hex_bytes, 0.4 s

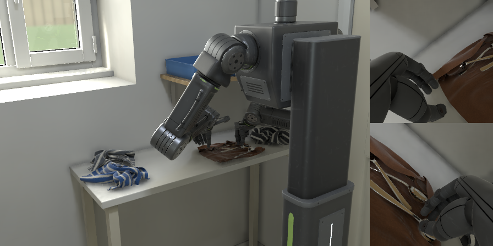R 227 587 1640, 1 100 10, -31 -9 95, 5, tips 13 31 104, 20 48 105, 6 48 105, -8 33 54, -18 33 49. L 72 548 1535, 15 97 21, 38 14 -91, 23, tips 12 -21 104, 18 -57 105, 4 -58 105, -11 -58 102, -24 -59 92. Base. Camera 1420, -1 29 96, 100 3 0

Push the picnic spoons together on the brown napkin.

75D7E77DD7F48597C193F7FE75D8018008A58008008A88018008008007FE802812800800800800800800B65800800800800800800800800800800800800800800800800800800
